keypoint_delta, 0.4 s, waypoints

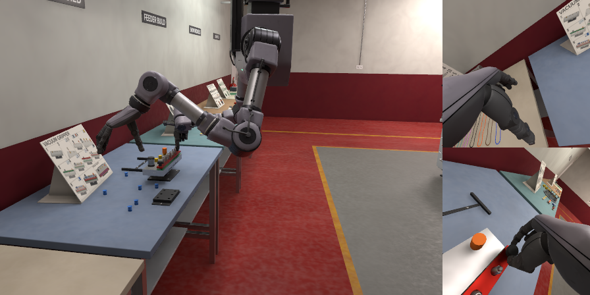R -235 492 1987, -1 100 -1, -10 1 99, 10, tips 15 29 124, 22 63 125, 5 45 62, -12 43 55, -28 40 51. L -303 279 1099, 0 100 0, 100 0 9, 96, tips 15 12 123, 26 -105 124, 5 -106 125, -16 -106 122, -40 -102 103. Base. Camera 615, 0 24 97, 100 -1 0

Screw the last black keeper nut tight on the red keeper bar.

R499499497487501510518500495t500500500i500501500m500500500r500499500l500499500 L500500500500500501500500501i500500500m500500500
